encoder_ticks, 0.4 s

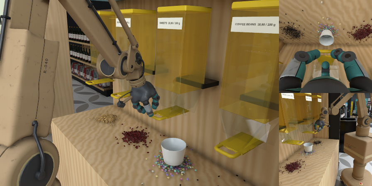R joints 16 19 131 -14 71 -28, 538 -196 1036, 26 -31 -91, 95 28 17, 32, tips 0 -26 120, 22 13 120, -23 13 120. Torso joints 115. Camera -282 -274 1361, 94 13 -30, 15 -99 1
2227,2260,3538,1885,2852,1733,32,0,-26,120,22,13,120,-23,13,120,115

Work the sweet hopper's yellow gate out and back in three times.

2239,2323,3595,1889,2849,1720,28,0,-24,120,20,12,120,-21,12,120,115
